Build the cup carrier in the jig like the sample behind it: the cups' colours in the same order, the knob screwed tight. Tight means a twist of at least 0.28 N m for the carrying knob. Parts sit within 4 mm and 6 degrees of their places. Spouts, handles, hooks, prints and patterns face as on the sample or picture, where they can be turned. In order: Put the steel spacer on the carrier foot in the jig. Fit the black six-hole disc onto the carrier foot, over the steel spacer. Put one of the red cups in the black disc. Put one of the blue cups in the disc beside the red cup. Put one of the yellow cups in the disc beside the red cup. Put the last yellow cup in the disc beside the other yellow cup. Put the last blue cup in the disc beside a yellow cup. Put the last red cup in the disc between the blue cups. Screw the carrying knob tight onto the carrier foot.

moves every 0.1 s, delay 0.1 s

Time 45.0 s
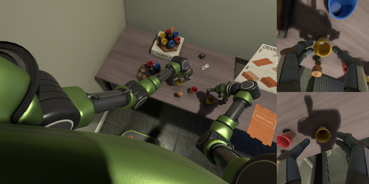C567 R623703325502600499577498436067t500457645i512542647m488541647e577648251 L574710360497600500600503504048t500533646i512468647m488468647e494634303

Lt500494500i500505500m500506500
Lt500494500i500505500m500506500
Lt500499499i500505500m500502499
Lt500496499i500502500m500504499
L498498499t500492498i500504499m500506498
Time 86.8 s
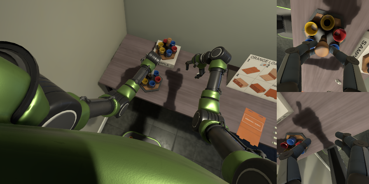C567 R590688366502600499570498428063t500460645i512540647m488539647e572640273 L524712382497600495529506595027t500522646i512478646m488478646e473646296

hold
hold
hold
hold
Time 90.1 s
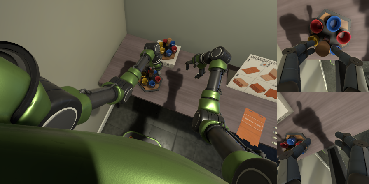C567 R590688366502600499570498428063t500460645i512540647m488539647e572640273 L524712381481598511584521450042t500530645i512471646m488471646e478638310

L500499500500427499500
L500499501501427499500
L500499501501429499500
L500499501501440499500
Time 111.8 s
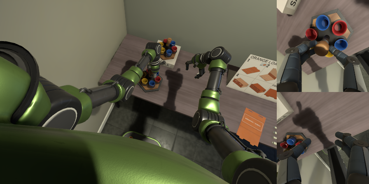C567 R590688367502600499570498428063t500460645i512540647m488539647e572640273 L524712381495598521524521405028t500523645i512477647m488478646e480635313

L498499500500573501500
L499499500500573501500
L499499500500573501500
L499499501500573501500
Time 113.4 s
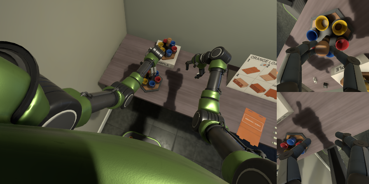C567 R590688366502600499570498428063t500460645i512540647m488539647e572640272 L524712381503598479481522596028t500524645i512478647m488479646e478640304

L502499499501545499500
L501499499501527499500
L501499499501514499500
hold
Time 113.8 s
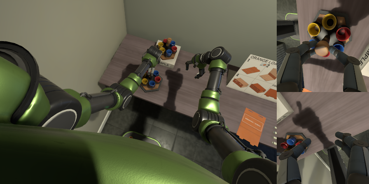C567 R590688366502600499570498428063t500460645i512540647m488539647e572640273 L524712381492598480535521591028t500523645i512478647m488479646e477641303

hold
L500499499
hold
Lt500493498i500506498m500504499
L500499499500498500500t500498500i500502500m500502500
L500499499500495500500t500501500i500499500m500499500
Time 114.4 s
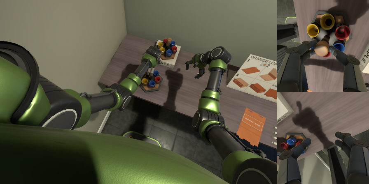C567 R590688366502600499570498428063t500460645i512540647m488539647e572640273 L525712382492598481539520590028t500523645i512477647m488478646e476642303

L499499499500487500500t500502500i500498500m500498500
L499499499500477500500t500503500i500497500m500497500
L498500499500460500500t500504500i500496500m500496500
L497500499500445500500t500505500i500496500m500496500
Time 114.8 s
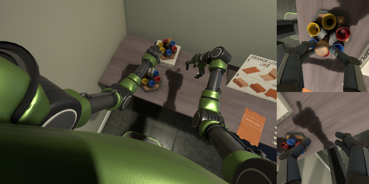C567 R590688366502600499570498428063t500460645i512540647m488539647e572640273 L525712382494598480528521594033t500525646i512475647m488476646e477641303

L497499499500434500500m500497500
L497499499501429500500m500498500
L497498500501428500500
L497499499501427501500
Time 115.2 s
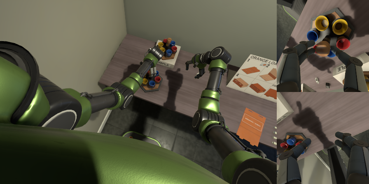C567 R590688366502600499570498428063t500460645i512540647m488539647e572640273 L524713381508598480466522592041t500530646i512471647m488472646e478640305

L498499499500427501500i500500499
L498499498500427501500
L498499498500427501500
L498498498500427501500
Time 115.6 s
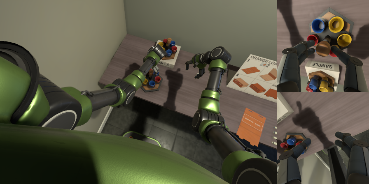C567 R590688366502600499570498428063t500460645i512540647m488539647e572640273 L524713381520598491411522539042t500530646i512471647m488472646e481638308

L498498497500427501500
L499499497500427501500
L499499497500427501500
L499499497499427501500
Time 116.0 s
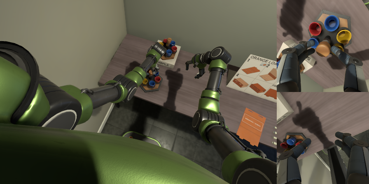C567 R590688366502600499570498428063t500460645i512540647m488539647e572640273 L524712381520598508410522463042t500530646i512471646m488472646e483635312

L500499498499427500500
L500499498499427500500
L500499498499427500500
L500499498499427500500
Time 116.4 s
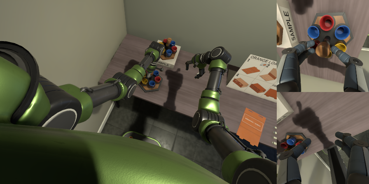C567 R590688366502600499570498428063t500460645i512540647m488539647e572640273 L524713381508598520464521409042t500530646i512471646m488472646e482634314

L501498498499427500500
L501498498499426500500
L501499498500426499500
L501499499500426499500
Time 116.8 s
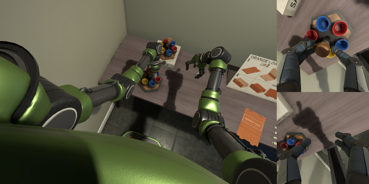C567 R590688366502600499570498428063t500460645i512540647m488539647e572640273 L525712381491598519540521411042t500530646i512471646m488472646e480635313

L501499500500427499500
L501499500500427499500
L500499500500427499500
L500499500500427499500
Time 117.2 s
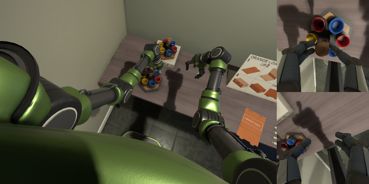C567 R590688366502600499570498428063t500460645i512540647m488539647e572640273 L525712381479598507592522468042t500530646i512471646m488472646e477639309

L500499501501427499500
L500499500501430499500
L500499500501441499500
L501499500501455499500
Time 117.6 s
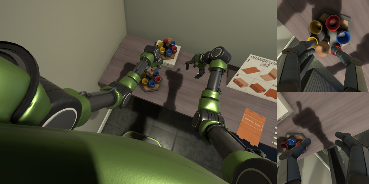C567 R590688366502600499570498428063t500460645i512540647m488539647e572640273 L524713381480598490587522544042t500530646i512471646m488472646e476641305

L500499500501472499500
hold
hold
hold
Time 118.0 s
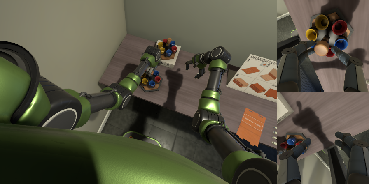C567 R590688366502600499570498428063t500460645i512540647m488539647e572640273 L525712382487598484564521574042t500530646i512471646m488472646e476642304

hold
hold
L500499499500501500500t500495500i500504500m500504500
L500499499500502500500m500505500
L500499499500503500500t500495500i500504500
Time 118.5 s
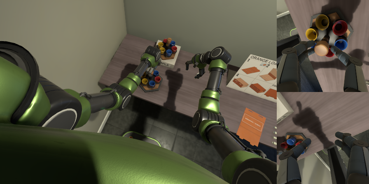C567 R590688366502600499570498428063t500460645i512540647m488539647e572640273 L525712382487598484563520575038t500528646i512473646m488473646e476642304

L499499499500503500500t500495500i500504500m500505500
L499499499500503500500t500495500i500504500m500505500
L499499499500503500500t500495500i500499500m500501500
L499500499500504500500t500497499i500501500m500502500
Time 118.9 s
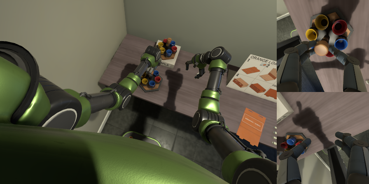C567 R590688366502600499570498428063t500460645i512540647m488539647e572640273 L525712382486598485565521573030t500524646i512476647m488477647e476642304

L500500499500507500500t500494498i500504499m500504499
L500500498500514500500t500492497i500508498m500507498
L500499498500523500500
L500499497500538500500t500492497i500508498m500508498
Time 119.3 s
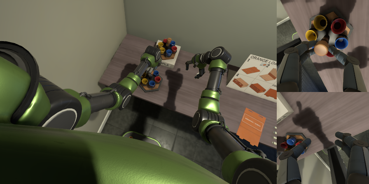C567 R590688366502600499570498428063t500460645i512540647m488539647e572640273 L525712381485598486572521566028t500522645i512476646m488477647e476641304

L500499497500552500500
L500499497500562500500
L500499497500567499500
L499499497500569499500
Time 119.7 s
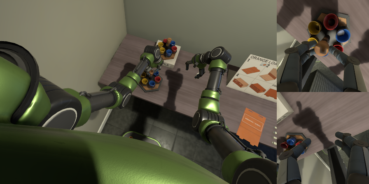C567 R590688366502600499570498428063t500460645i512540647m488539647e572640273 L525713381479598496596522518028t500523645i512477646m488478647e476641305

L499499498499569499500
L499499498499569499500
L499499498499569499500
L499499499499569500500
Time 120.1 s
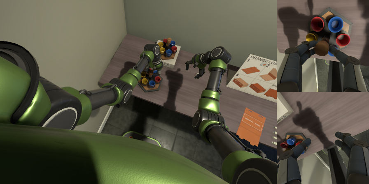C567 R590688366502600499570498428063t500460645i512540647m488539647e572640273 L525713381481598510587521455028t500523645i512477646m488478647e477638309

L498499499500569500500
L498499499500569500500
L498499498499569500500
L498499499499569500500
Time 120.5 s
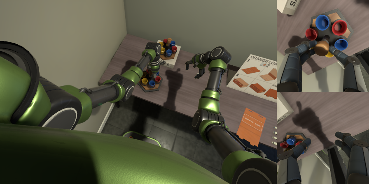C567 R590688366502600499570498428063t500460645i512540647m488539647e572640273 L524713381495598521524521405028t500523645i512477646m488478647e480636312

L499499499500569501500
L499499500500569501500
L499499500500569501500
L499499500500569501500
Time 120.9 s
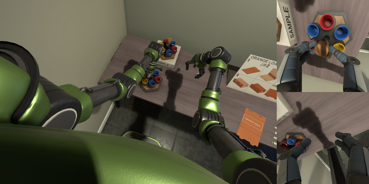C567 R590688366502600499570498428063t500460645i512540647m488539647e572640273 L524713381511598518453521415028t500523645i512477646m488478647e482634314

L500499500500569501500
L500499500501569501500
L500499500501570501500
L500499501501570501500
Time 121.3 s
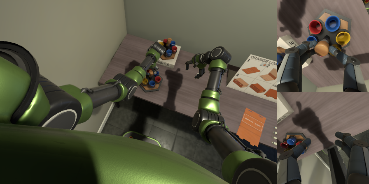C567 R590688366502600499570498428063t500460645i512540647m488539647e572640273 L524713381520598508410521461028t500523645i512478646m488479646e483634312

L501499501501570501500
L501499501501570501500
L501499500501567500500
L501499500502557500500
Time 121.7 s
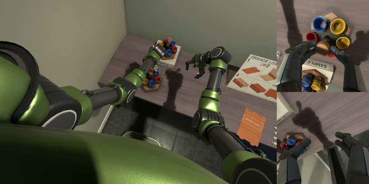C567 R590688366502600499570498428063t500460645i512540647m488539647e572640272 L524713381520598492408521534028t500524645i512478646m488479646e482637309

L501499500502544500500
L501499499502528500500
hold
hold
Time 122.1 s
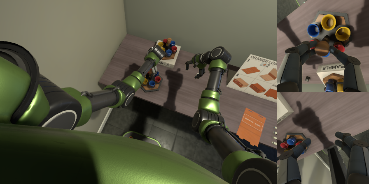C567 R590688366502600499570498428063t500460645i512540647m488539647e572640272 L524713381512598483440521577028t500524645i512478646m488479646e480639306

hold
hold
hold
L500499499500498500500t500493499i500503499m500504499
L500499499500495500500t500498500i500501500m500501500
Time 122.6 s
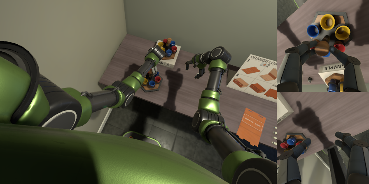C567 R590688366502600499570498428063t500460645i512540647m488539647e572640272 L524713381512598483442521579028t500524645i512478646m488479646e480639305

L499499498500487500500t500501500i500499500m500499500
L499499498500476500500t500502500i500498500m500498500
L499500498500461500500t500503500i500497500m500497500
L499499498501447500500t500503500i500495500m500496500
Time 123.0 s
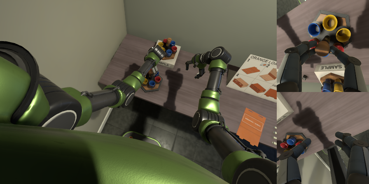C567 R590688366502600499570498428063t500460645i512540647m488539647e572640273 L524713381515598485430521568032t500527646i512477646m488477647e480639306

L499499497501437500500t500504500m500494500
L498499497500433500500i500497500
L498499497500431500500i500498500
L498499497500431501500t500500499
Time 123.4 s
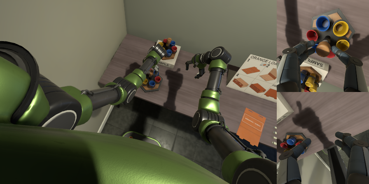C567 R590688366502600499570498428063t500460645i512540647m488539647e572640273 L524713381521598498403522510041t500530646i512472646m488472647e482637309

L499499497500430501500t500499500
L499498498499430501500
L499499497499430500500
L499499498499431500500
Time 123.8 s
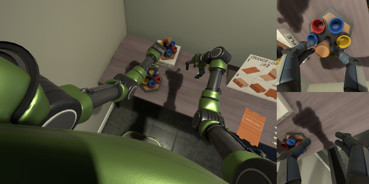C567 R590688366502600499570498428063t500460645i512540647m488539647e572640273 L524713381517598513423521439042t500530645i512471646m488471647e483634312

L500499498499431500500
L500498498499431500500
L500499498499430500500
L500499498499432500500
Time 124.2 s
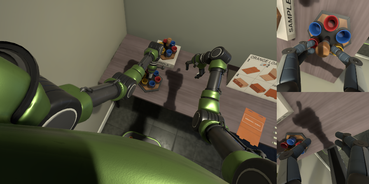C567 R590688366502600499570498428063t500460645i512540647m488539647e572640273 L525713381503598521486521403041t500530646i512471646m488471647e482634314

L501499498499442500500
L500499497499456500500
L500499498500473500500
hold
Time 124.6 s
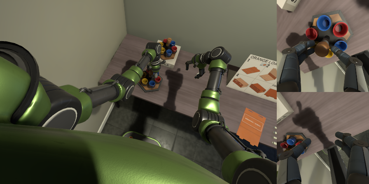C567 R590688366502600499570498428063t500460645i512540647m488539647e572640273 L525713381490598518544521413041t500530646i512471646m488471647e480635313

hold
hold
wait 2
L499499499500501500500t500495500i500505500m500505500
L499499499500502500500
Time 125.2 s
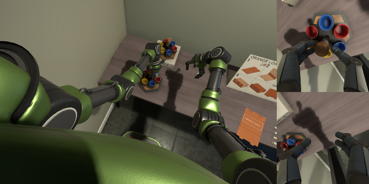C567 R590688366502600499570498428063t500460645i512540647m488539647e572640273 L525713381489598518551521416041t500530646i512471646m488471647e479636312

L499499499500503500500t500495500m500505500
L499499499500503500500t500495500i500505500m500505500
L499499499500503500500t500499500i500504500m500505500
L499499499500503500500i500504500m500502500
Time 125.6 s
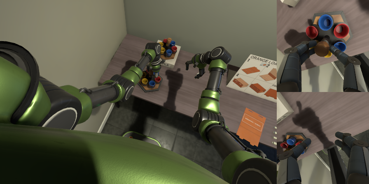C567 R590688366502600499570498428063t500460645i512540647m488539647e572640273 L525713381489598518548521415031t500525646i512476646m488476647e479636312

L499499499500504500500t500497499i500501500m500502499
L499499498500506500500t500493498i500502499m500504498
L499499498500514500500t500490497i500505498m500506498
L499499498500523500500t500489497i500506498m500507498
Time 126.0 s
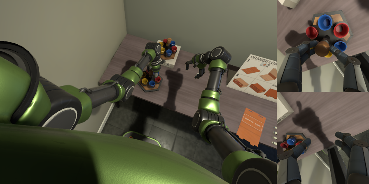C567 R590688366502600499570498428063t500460645i512540647m488539647e572640273 L524713381490598518545521413030t500525646i512478647m488478647e480636312

L498499499500539500500t500490497
L498499499500552500500
L497499499500562500500
L497499499500566500500
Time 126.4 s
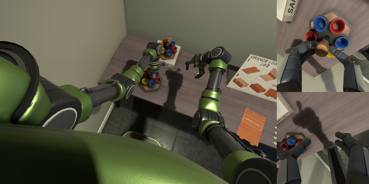C567 R590688366502600499570498428063t500460645i512540647m488539647e572640273 L524713381497598521511521403028t500523645i512478646m488478647e481635313

L497499500499568500500
L498498500499568500500
L498498501500569501500
L498499501500569501500
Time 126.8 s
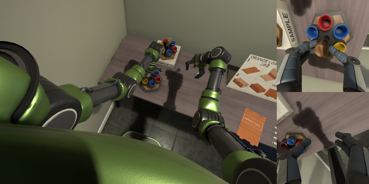C567 R590688366502600499570498428063t500460645i512540647m488539647e572640273 L524713381513598517444521420028t500523645i512478646m488478646e483634314

L499499501501569501500
L499499502501569501500
L499499503501569500500
L500499503501569500500
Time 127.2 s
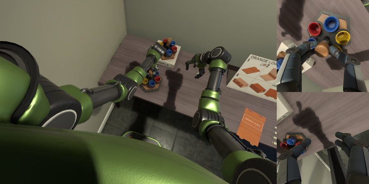C567 R590688366502600499570498428063t500460645i512540647m488539647e572640273 L524713381520598506407521470028t500524645i512480646m488478647e483635312

L501499503501570500500
L502499502501568500500
L502499501501557500500
L502499501502544500500
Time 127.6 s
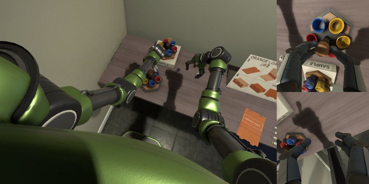C567 R590688366502600499570498428063t500460645i512540647m488539647e572640273 L524713381518598488416521550028t500524645i512479646m488478646e481637308

L501499500502528500500
hold
hold
hold
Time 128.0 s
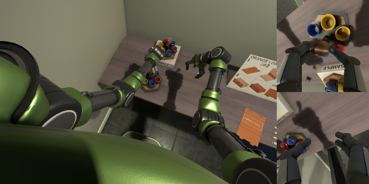C567 R590688366502600499570498428063t500460645i512540647m488539647e572640273 L524713382512598484441520578028t500523645i512478646m488479646e480639306

hold
hold
L500499498500502500500t500488497i500509497m500507498
L500499498500505500500t500479492i500517494m500515495
L500500498500511500500t500470485i500524490m500522491
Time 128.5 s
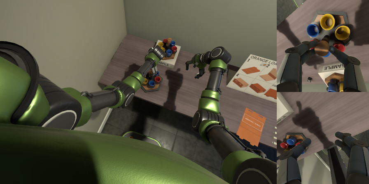C567 R590688366502600499570498428063t500460645i512540647m488539647e572640273 L524713382512598484442520579028t500523645i512478646m488479646e480639306

L500499499500518499500t500470485i500525490m500522491
L500499499499527499500
L501499498499533499500t500471486m500522491
L501499498500533500500
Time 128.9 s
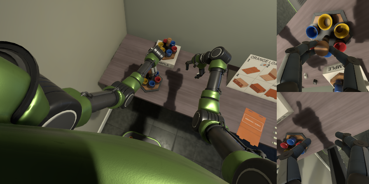C567 R590688366502600499570498428063t500460645i512540647m488539647e572640272 L524713382509598482456520587026t500522644i512478646m488480646e479640305

L500499498500529500500
L500499498500520500500
hold
hold
